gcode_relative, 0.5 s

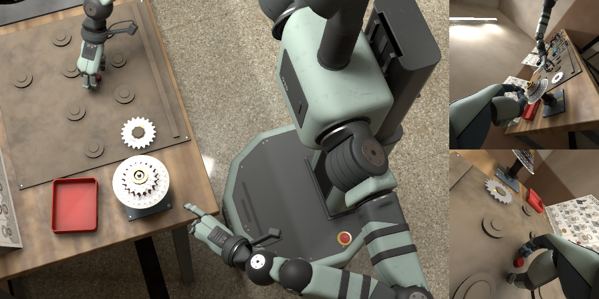R 529 -283 870, 0 0 -100, 61 79 0, 40, tips 12 12 104, 20 64 105, 5 67 105, -8 34 56. L 406 207 998, 27 -39 -88, -50 72 -48, 0, tips 27 -65 79, 24 -93 102, 4 -34 54, -8 -32 49. Base. Camera 500 597 2453, -13 -35 -93, -95 31 1

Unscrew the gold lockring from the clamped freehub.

T1 G91 G1 X0.6 Y1.3 Z55.4 A0.0 B0.0 C0.0 S49.6
T1 M100 (thumb) 0.0 -4.0 0.0
T1 M100 (index) -0.1 7.1 -0.1
T1 M100 (middle) 0.3 3.6 0.0
